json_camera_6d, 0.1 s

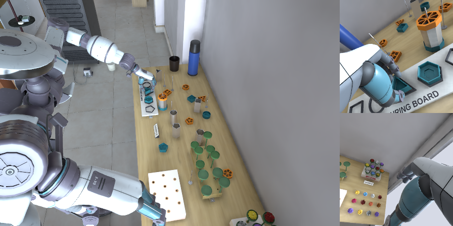R -96 207 472, -1 69 72, 99 9 -8, 119, tips 21 -14 152, 30 130 154, 6 130 155. L -157 -173 1601, 0 70 71, -99 11 -11, 32, tips 22 -30 153, 34 -83 155, 9 -82 155. Base. Camera 1931, 0 -69 -72
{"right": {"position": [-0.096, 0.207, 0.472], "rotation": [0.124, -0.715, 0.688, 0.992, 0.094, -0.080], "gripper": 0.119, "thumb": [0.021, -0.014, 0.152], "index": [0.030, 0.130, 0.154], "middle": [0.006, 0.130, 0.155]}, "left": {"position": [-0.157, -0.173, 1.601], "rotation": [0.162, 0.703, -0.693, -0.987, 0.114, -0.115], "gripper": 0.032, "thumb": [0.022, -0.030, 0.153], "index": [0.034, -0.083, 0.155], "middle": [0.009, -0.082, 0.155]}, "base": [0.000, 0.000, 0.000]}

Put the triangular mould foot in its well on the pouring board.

{"right": {"position": [-0.096, 0.207, 0.472], "rotation": [0.124, -0.715, 0.688, 0.992, 0.094, -0.081], "gripper": 0.119, "thumb": [0.021, -0.014, 0.152], "index": [0.030, 0.130, 0.154], "middle": [0.006, 0.130, 0.155]}, "left": {"position": [-0.157, -0.168, 1.606], "rotation": [0.162, 0.703, -0.692, -0.987, 0.114, -0.114], "gripper": 0.018, "thumb": [0.022, -0.039, 0.152], "index": [0.033, -0.078, 0.154], "middle": [0.009, -0.078, 0.153]}, "base": [0.000, 0.000, 0.000]}
